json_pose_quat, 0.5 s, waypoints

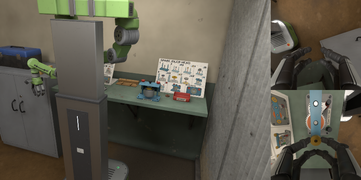R 401 274 140, 0 1 -100, -100 -3 0, 22, tips 18 -19 146, 18 19 146, -18 5 141, -18 -5 141. L 146 571 -11, 0 0 -100, 34 94 0, 24, tips 19 20 146, 18 -20 147, -18 -20 147, -18 19 147. Base. Camera -987 -561 626, 89 25 -37, 28 -96 4
{"right": {"position": [0.401, 0.274, 0.140], "rotation": [0.001, -0.717, 0.697, 0.003], "gripper": 0.022, "thumb": [0.018, -0.019, 0.146], "index": [0.018, 0.019, 0.146], "middle": [-0.018, 0.005, 0.141], "ring": [-0.018, -0.005, 0.141]}, "left": {"position": [0.146, 0.571, -0.011], "rotation": [0.001, 0.175, 0.985, 0.000], "gripper": 0.024, "thumb": [0.019, 0.020, 0.146], "index": [0.018, -0.020, 0.147], "middle": [-0.018, -0.020, 0.147], "ring": [-0.018, 0.019, 0.147]}, "base": [0.000, 0.000, 0.000]}

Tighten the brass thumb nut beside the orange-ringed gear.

{"right": {"position": [0.404, 0.275, 0.141], "rotation": [0.000, -0.649, 0.761, 0.004], "gripper": 0.007, "thumb": [0.018, 0.005, 0.135], "index": [0.018, -0.016, 0.128], "middle": [-0.018, -0.014, 0.130], "ring": [-0.018, 0.015, 0.130]}, "left": {"position": [0.146, 0.571, -0.012], "gripper": 0.023, "thumb": [0.018, 0.020, 0.147], "index": [0.018, -0.020, 0.146], "ring": [-0.018, 0.020, 0.147]}}
